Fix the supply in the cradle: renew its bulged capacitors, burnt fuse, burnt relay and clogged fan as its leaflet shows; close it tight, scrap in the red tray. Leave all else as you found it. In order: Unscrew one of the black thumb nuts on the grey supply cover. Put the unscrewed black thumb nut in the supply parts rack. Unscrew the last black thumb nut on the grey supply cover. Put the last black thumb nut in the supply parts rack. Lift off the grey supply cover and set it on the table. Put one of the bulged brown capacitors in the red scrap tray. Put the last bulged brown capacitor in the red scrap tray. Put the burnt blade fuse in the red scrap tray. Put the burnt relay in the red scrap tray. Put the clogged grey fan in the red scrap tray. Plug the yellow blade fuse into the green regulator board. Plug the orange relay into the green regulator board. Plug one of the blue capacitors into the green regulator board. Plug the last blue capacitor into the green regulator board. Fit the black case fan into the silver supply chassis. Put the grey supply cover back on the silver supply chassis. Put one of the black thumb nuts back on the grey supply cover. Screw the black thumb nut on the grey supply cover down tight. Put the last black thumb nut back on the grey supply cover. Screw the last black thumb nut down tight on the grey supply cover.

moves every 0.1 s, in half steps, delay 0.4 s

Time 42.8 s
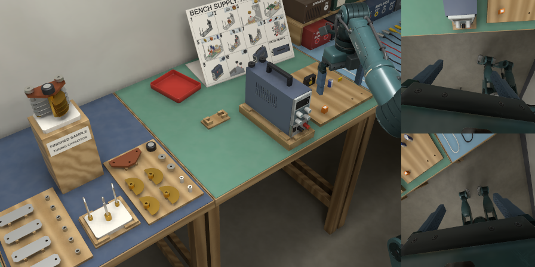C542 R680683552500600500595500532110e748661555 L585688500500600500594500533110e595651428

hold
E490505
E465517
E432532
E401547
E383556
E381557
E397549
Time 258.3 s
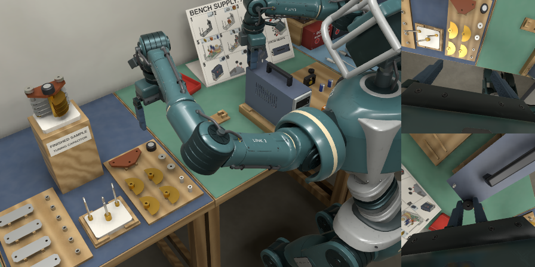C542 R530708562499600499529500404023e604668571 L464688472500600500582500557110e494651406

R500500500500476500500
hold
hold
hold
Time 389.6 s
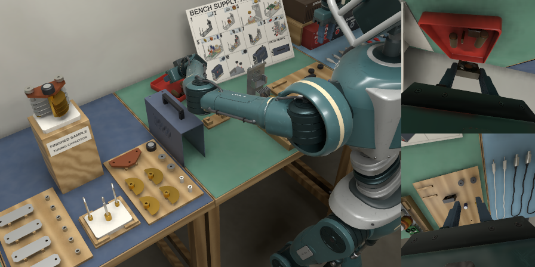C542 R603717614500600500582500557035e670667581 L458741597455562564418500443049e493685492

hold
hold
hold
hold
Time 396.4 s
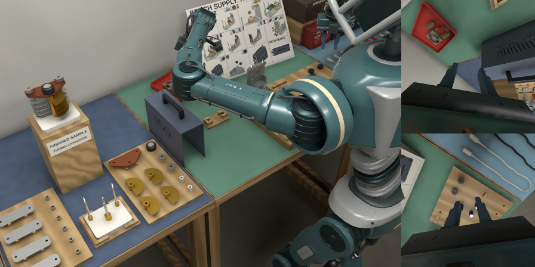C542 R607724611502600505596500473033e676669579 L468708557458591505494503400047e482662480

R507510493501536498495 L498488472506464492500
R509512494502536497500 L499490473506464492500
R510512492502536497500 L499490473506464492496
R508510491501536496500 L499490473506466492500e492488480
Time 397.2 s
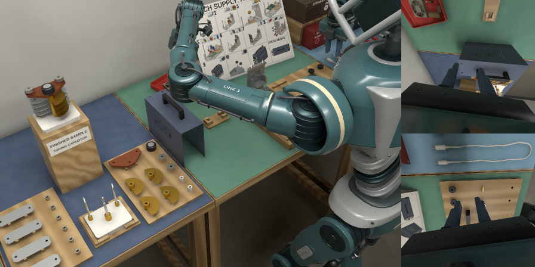C542 R611728609507600506569499428031e677670578 L469701545473596491544504410040e480661476

R509512494501538496503 L498486474507464490496e493488475
R507512493501536496500 L500488476506464492500
R507512493501536496496 L500486476506464492495
R507512493502536497500 L497488476506466492500
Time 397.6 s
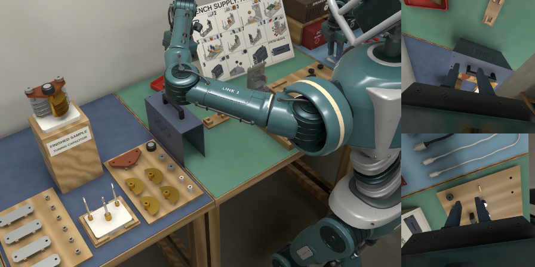C542 R613731607512599504543498410031e677670579 L468698538483598489569504428040e478658469

R508512491503536495500 L495490475506464492500
R508512491502536494500 L496492478506464495500
R508510491501536496500 L497496483505464496500
R507510493502536497500 L497500486504464498500
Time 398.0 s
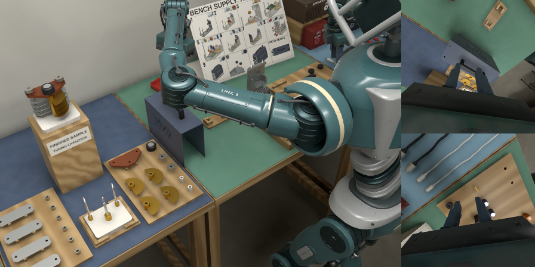C542 R615734606516599500516498401030e676672579 L468695532492599491587502450035e476657464

R507510493502536497503 L498500489503464499503e497496483
R506512495499536497500 L497502491503464499500
R506512495498538496500 L497502491502462501494
R505512493499538497496 L498504489502462501500
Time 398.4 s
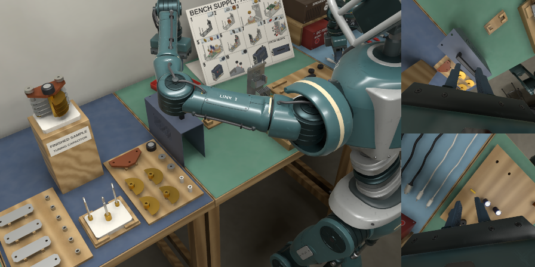C542 R617736604519598497488499401030e676673579 L467694528498600494597500476035e475658458

R503512492498536499500 L498502489503464499500
R505512493498536499500 L497502491503464499500
R503512495499536497500 L497502491503464499500
R502514494499536497500 L497502491502464501500
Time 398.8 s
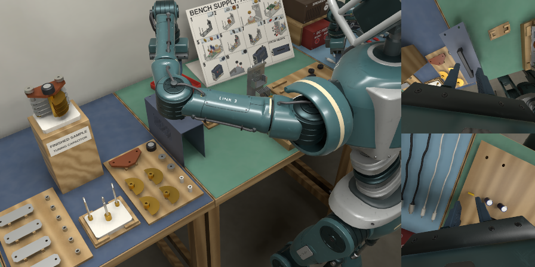C542 R618739602520598491460500408033e676674579 L466695526499600495600501504033e474658455

R502514494497536498500 L497502491502464501500
R503512495497532498500 L498502492503468499503
R502508497498526499503 L498500492503472499500e500496486
R502506497500520500500e503494499 L500500493502478501496
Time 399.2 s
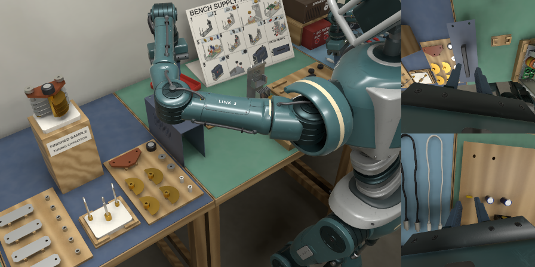C542 R619742601518597485436500423029e676676578 L466695523500600498595500532032e474659452

R502504497500514500496 L501498496502486501500
R500502500500508500500 L501500498
L500502500500498500500
hold
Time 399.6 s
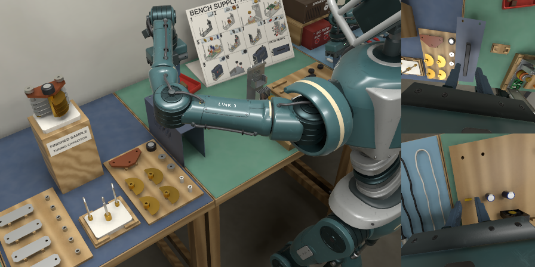C542 R619744600515597480420500439032e677676578 L465695522500600499585500553033e474658449

L500500500
hold
R500500500
hold
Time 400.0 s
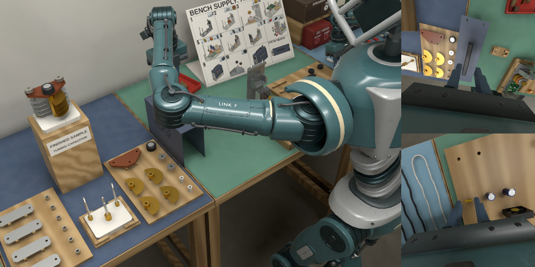C542 R620745600515597479417500444028e677676578 L465695521500600500582500557030e474658449

hold
R500502500
R500506500
R500510500500500500503
R500512500
R500510500500500500496
R500510500500500500495
R499512502
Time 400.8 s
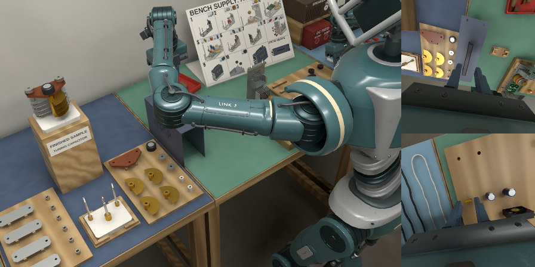C542 R620745600515597479418500443028e677676578 L465695521500600500582500557030e474658449

R499512502
R500512500
R500510500
R500510500
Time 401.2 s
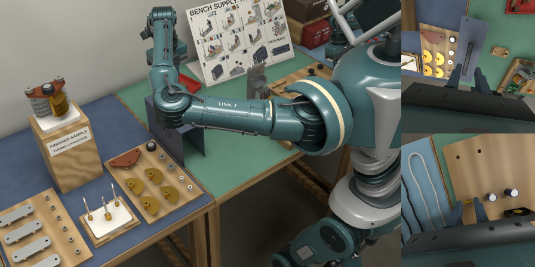C542 R620748600515597479418500443026e676677578 L465695521500600500582500557030e474658449

R500510500501498498503
R501508498
R501506498500500500496
hold
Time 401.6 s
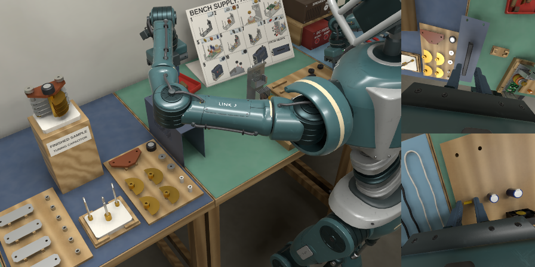C542 R619750600515597479417500443026e676678578 L465695521500600500582500557030e474658449

hold
hold
hold
hold
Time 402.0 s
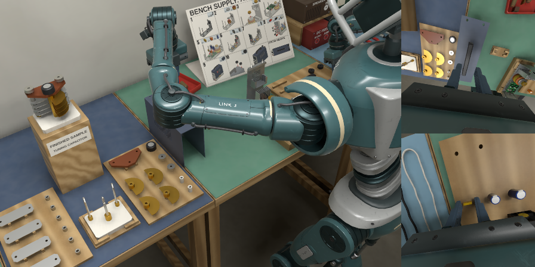C542 R620752600515597479418501443026e676678578 L465695521500600500582500557030e474658449

R500500500500500500475
hold
hold
hold
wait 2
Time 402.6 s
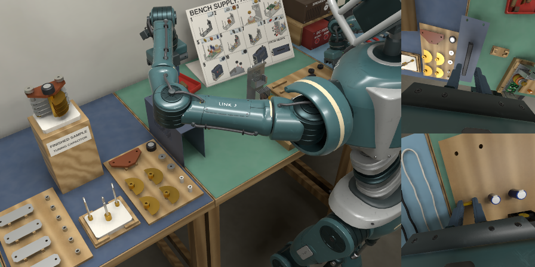C542 R620752600515597479418501443018e676678578 L465695521500600500582500557030e474658449

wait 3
R499498502
R499494502
R500492500
R500492500
R500492500
R500490500
R500490500
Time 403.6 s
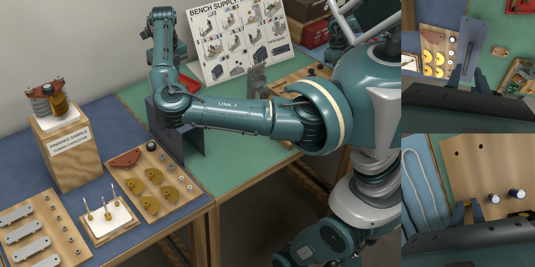C542 R620751600515597479418501443018e676678578 L465695521500600500582500557030e474658449

R502490501
R502488501
R500488500
R500488500
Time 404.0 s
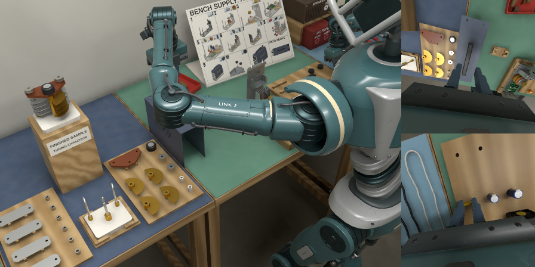C542 R620749600515597479418501443018e676677578 L465695521500600500582500557030e474658449

R500490500
R500490500
R500492500
hold
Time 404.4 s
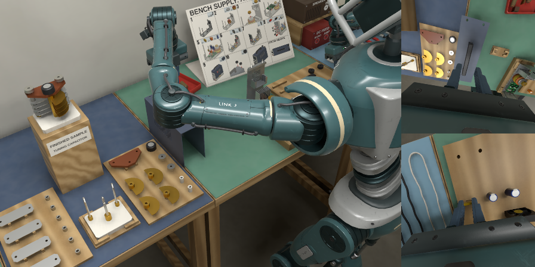C542 R620747600515597479418500443018e677677578 L465695521500600500582500557030e474658449

R500498500
hold
hold
R498494496
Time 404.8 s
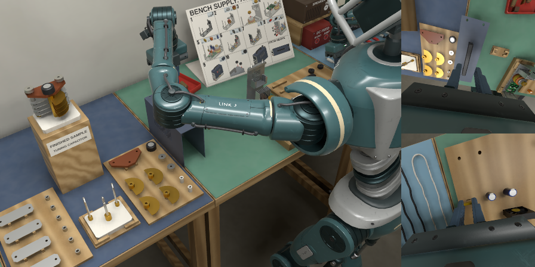C542 R620745600515597479418500443018e677676578 L465695521500600500582500557030e474658449

R493486493
R486478488
R481472482
R477468474
R472468466
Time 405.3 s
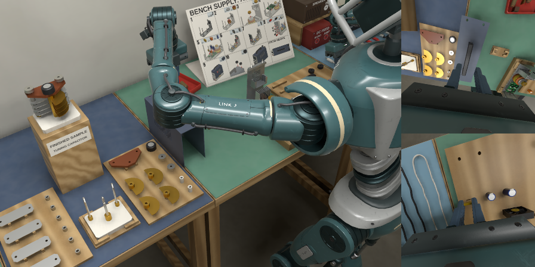C542 R619744599515597479418501443018e677676578 L465695521500600500582500557030e474658449

R464472453
R457478443
R448484438
R445490435e461498514
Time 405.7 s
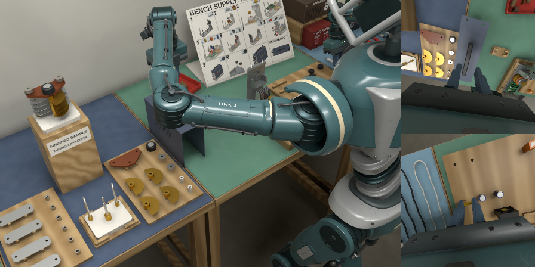C542 R615737595515597479418501443018e676674579 L465695521500600500582500557030e474658449

R443492434
R442492433
R441490430
R443488431
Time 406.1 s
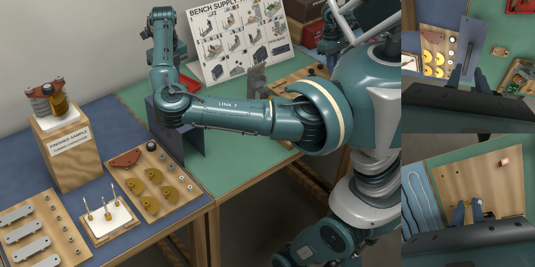C542 R605733582515597479418501443018e669674581 L465695521500600500582500557030e473658449

R446486434
R448488435e437496507
R443492434
R437496432
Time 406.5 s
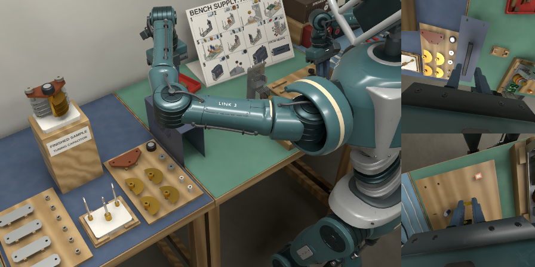C542 R592731567515597479418501443018e657675584 L465695521500600500582500557030e473658449

R435500433
R436504434
R442506436
R447506439
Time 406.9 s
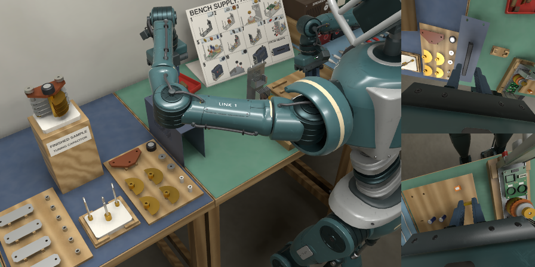C542 R580729552515597479418501443018e641675585 L465695521500600500582500557030e474658449

R450510446
R453516455
R464520468
R479524478
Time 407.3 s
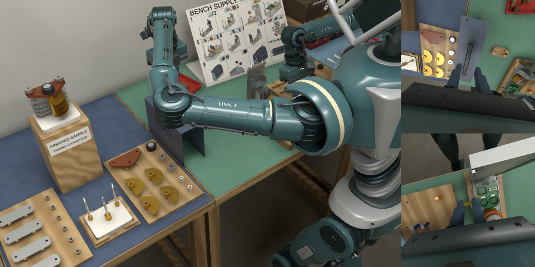C542 R566730538516597479418501443018e623677582 L465695521500600500582500557030e474658449

R491524489
R498520496
hold
R500504500
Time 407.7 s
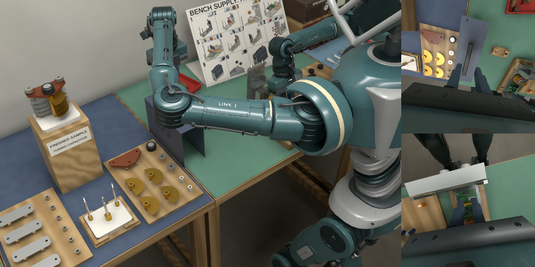C542 R557733529516597479418501443018e613680578 L465695521500600500582500557030e473658449

R500500500
hold
hold
hold
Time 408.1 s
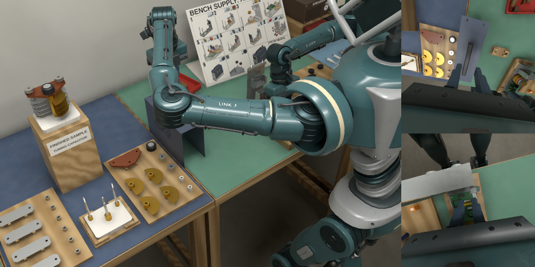C542 R557737528515597479418500443018e613681578 L465695521500600500582500557030e473658449

R499500502
R501502503
hold
R502502501
hold
R500502500
R501502498
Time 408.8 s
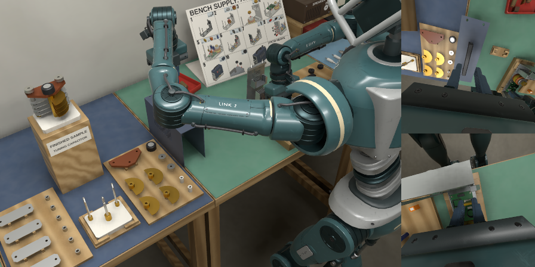C542 R557737528515597479418501443018e613681578 L465695521500600500582500557030e474658449

R501504498
hold
hold
hold
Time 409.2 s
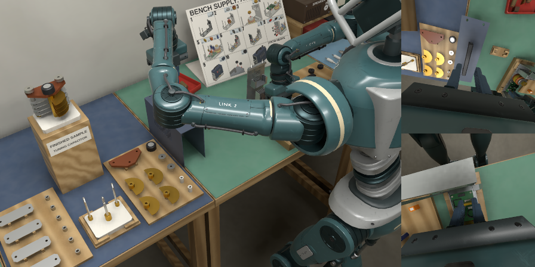C542 R557737528515597479418501443018e613682578 L465695521500600500582500557030e474658449

R500502500
hold
R500504500
R502504501
R502504501
R502506501
hold
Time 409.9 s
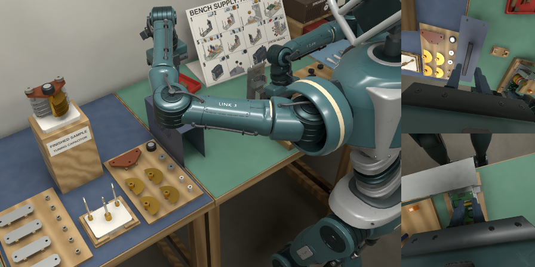C542 R557738528515597479418500443018e613682578 L465695521500600500582500557030e474658449

R500500500
hold
hold
hold
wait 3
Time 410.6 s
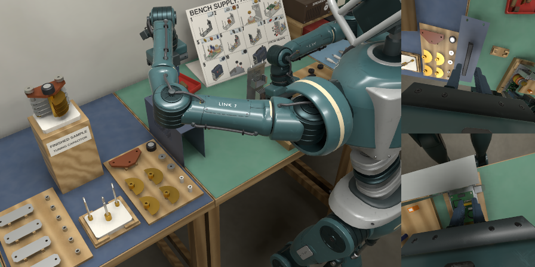C542 R557738528515597479418500443018e613682578 L465695521500600500582500557030e473658449

R499500502
hold
R498502503
R498504503
hold
R498506503
hold
R499508502
hold
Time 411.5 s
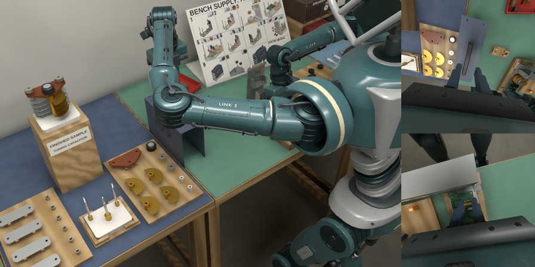C542 R557738528516596478418501443018e613682578 L466695521500600500582500557030e474658449

hold
R499508502
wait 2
R499508502
hold
R498508503
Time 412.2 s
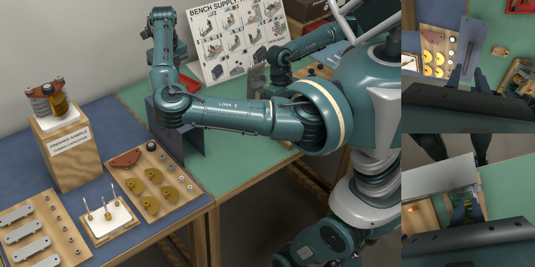C542 R557739528515596479418500443018e613682577 L466695521500600500582500557030e473658449

R498508503
R498508503
R498510503
hold
R499508504
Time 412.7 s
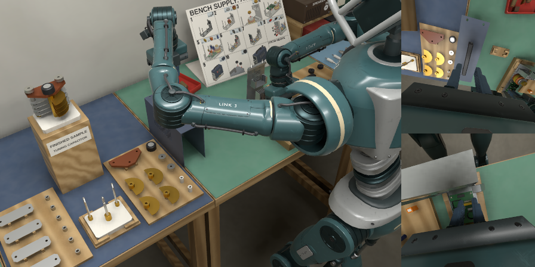C542 R557739528516596478418500443018e613683577 L466695521500600500582500557030e474658449

R499510504
hold
R499512504
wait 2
R501510503
R499508502
R501506503
R501504503502500501514
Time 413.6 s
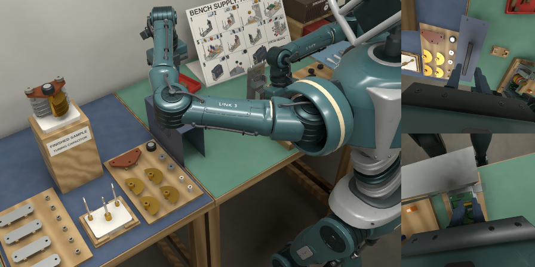C542 R557740528515596478418500443018e613683577 L465695521500600500582500557030e474658449

R501504503502500501508
hold
R500500500
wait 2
R498490499
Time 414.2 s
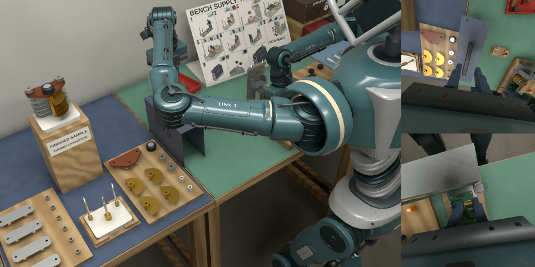C542 R557740529515597479418500443026e614683577 L465695521500600500582500557030e473658449

R500480500
R502470504
R506466509
R518466523502496501500
R534468538503492502500
